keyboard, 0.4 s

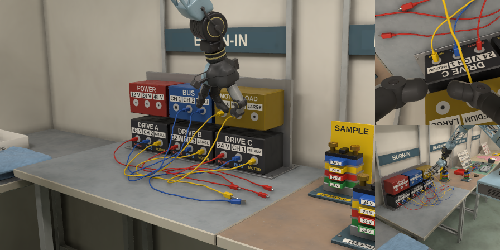R 122 259 1436, 23 94 26, -51 -11 85, 22, tips 0 -24 158, 30 124 157, 0 21 160, -30 125 157. Camera 1330, -1 20 98, 100 3 0

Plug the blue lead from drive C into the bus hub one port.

> a3 f5 s58 i1 e17 l1 x1
